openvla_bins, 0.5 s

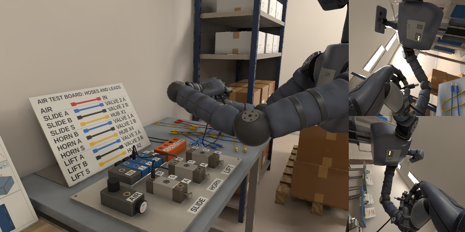R 183 -59 1078, -18 41 -90, 64 -64 -42, 14, tips 17 26 106, 17 68 107, 6 43 74, -10 40 66, -21 39 59. L 191 -64 1001, 47 33 82, -80 56 23, 1, tips 17 -35 107, 19 -56 109, 7 -45 63, -10 -43 56, -22 -42 51. Base. Camera 1251, 0 -97 -25

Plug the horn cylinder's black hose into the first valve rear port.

131 133 140 162 187 94 39 128 128 128 128 128 128 128 128 128 128 128 128 128 128 128 128 128 128 128 128 128 0 128 128 128 128 128 128 128 128 128 128 128 128 128 128 128 128 128 128
